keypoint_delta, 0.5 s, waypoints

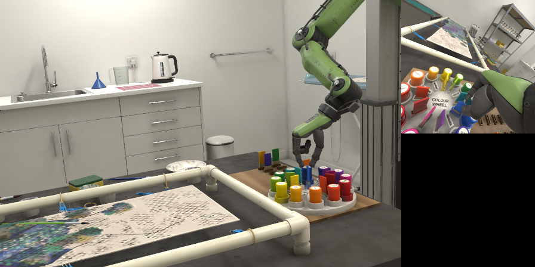R 267 357 1204, -7 100 -7, -100 -7 2, 4, tips 15 33 124, 15 61 126, 6 43 71, -10 40 65. Base. Camera 450, -2 21 98, 100 7 0

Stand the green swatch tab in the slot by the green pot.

R489483527518499504513500483t501499500i500500500m500500503r500500500 B500500500
